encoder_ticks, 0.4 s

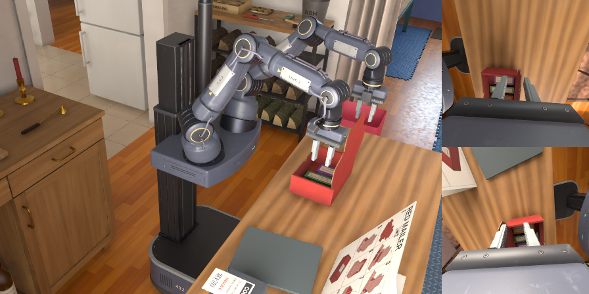R joints -45 42 -66 73 18 83 -96, 523 -211 218, -1 0 -100, -99 15 0, 36. L joints -7 42 21 58 -32 91 -66, 567 126 222, 0 0 -100, 100 -4 0, 36. Torso joints 492. Base. Camera 783 -1352 990, -39 74 -55, 87 49 3
1536,2530,1297,2874,2258,2988,961,36,1970,2523,2289,2706,1682,3085,1292,36,492,0,0,2048

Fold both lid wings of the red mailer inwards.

1624,2597,1358,2718,2284,3050,920,36,1954,2557,2285,2657,1675,3098,1289,36,493,0,0,2048
